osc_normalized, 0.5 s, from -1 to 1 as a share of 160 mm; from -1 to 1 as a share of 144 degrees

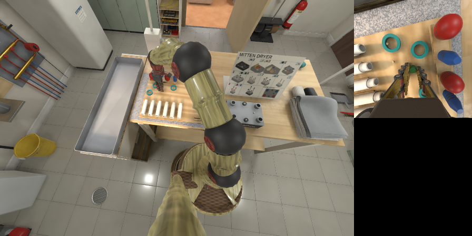R 601 355 32, 0 0 -100, 97 -24 0, 20. Base. Camera 36 200 796, 38 2 -92, 6 -100 0

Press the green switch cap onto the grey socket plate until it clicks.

[0.003, -0.004, 0.082, 0.000, 0.000, 0.000, 1.00, 0.000, 0.000, 0.000]
